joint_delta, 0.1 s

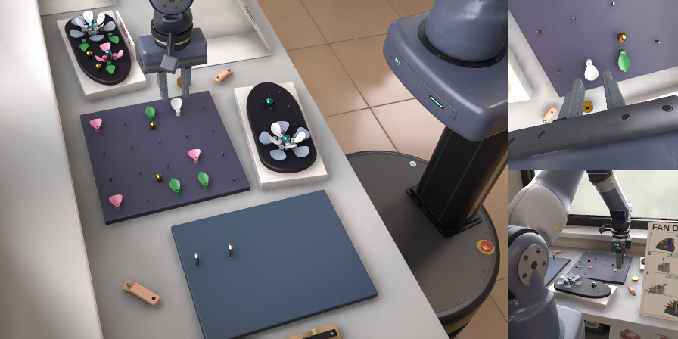R joints 19 60 71 0 49 80, 570 -172 55, 0 0 -100, 99 -15 0, 28. Torso joints 540. Base. Camera 863 580 815, -35 -53 -77, -88 47 7

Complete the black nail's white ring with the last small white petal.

R500511498500492499500 B500500500
